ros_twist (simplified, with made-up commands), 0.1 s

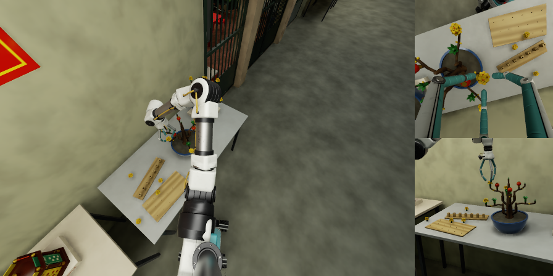R 326 -612 357, 0 -1 -100, 97 25 0, 45, tips 0 -29 200, 25 15 199, -25 15 200. Base. Head -83 58. Camera -19 -81 1256, 6 -52 -85, -99 -12 0

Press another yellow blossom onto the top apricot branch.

twist: {linear: {x: 0.000, y: 0.000, z: 0.000}, angular: {x: 0.00, y: 0.00, z: 0.00}}
gripper: {position: 0.046}
thumb: {thumb_x: 0.000, thumb_y: 0.000, thumb_z: 0.000}
index: {index_x: 0.000, index_y: 0.000, index_z: 0.000}
middle: {middle_x: 0.000, middle_y: 0.000, middle_z: 0.000}
cmd_vel: {linear: {x: 0.000, y: 0.000}, angular: {z: 0.00}}
head: {pan: 0.00, tilt: 0.00}
